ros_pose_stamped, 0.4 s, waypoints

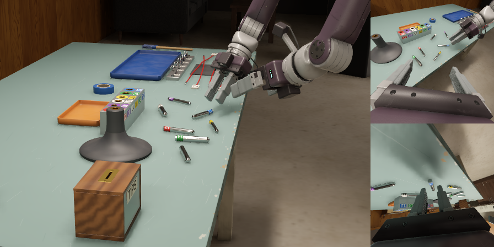R 545 -207 866, 41 54 -74, -80 60 0, 27. L 449 63 962, 60 -62 -50, -75 -65 -9, 94. Camera 482 1337 1296, 9 -95 -31, -100 -10 2
right_pose: {position: {x: 0.5452, y: -0.2073, z: 0.8660}, orientation: {x: -0.417, y: 0.834, z: 0.160, w: 0.323}}
right_gripper: {position: 0.0273}
left_pose: {position: {x: 0.4486, y: 0.0631, z: 0.9621}, orientation: {x: 0.779, y: -0.380, z: 0.468, w: 0.168}}
left_gripper: {position: 0.0940}

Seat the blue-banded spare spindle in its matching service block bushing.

right_pose: {position: {x: 0.5610, y: -0.1930, z: 0.8361}, orientation: {x: -0.422, y: 0.832, z: 0.158, w: 0.324}}
left_pose: {position: {x: 0.4488, y: 0.0629, z: 0.9620}, orientation: {x: 0.779, y: -0.380, z: 0.469, w: 0.168}}
